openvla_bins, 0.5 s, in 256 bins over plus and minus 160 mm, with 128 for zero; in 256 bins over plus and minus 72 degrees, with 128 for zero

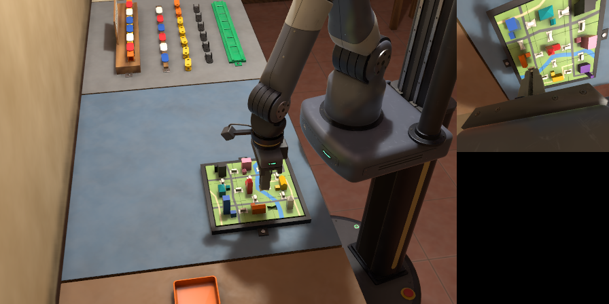R 84 70 1201, 0 76 64, -16 -64 75, 5. Base. Camera 1768, -1 -76 -64

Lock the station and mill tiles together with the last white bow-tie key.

142 159 145 128 128 128 0 128 128 128
